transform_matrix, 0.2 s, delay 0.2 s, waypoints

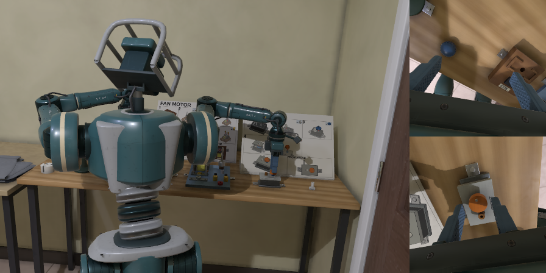R 185 -576 898, 0 0 -100, -94 35 0, 43. L 411 0 965, 0 0 -100, 0 -100 0, 110. Base. Camera -1050 118 1390, 92 -29 -26, -29 -96 5
right matrix: -0.350 -0.937 -0.004 0.185 -0.937 0.350 -0.001 -0.576 0.002 0.004 -1.000 0.898; gripper: 0.043
left matrix: 1.000 0.001 0.000 0.411 0.001 -1.000 0.000 0.000 0.000 0.000 -1.000 0.965; gripper: 0.110
base: 0.000 0.000 0.000

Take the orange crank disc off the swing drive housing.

right matrix: -0.343 -0.939 -0.004 0.185 -0.939 0.343 -0.003 -0.578 0.004 0.002 -1.000 0.888
left matrix: 1.000 0.001 0.000 0.410 0.001 -1.000 0.000 -0.001 0.000 0.000 -1.000 0.965
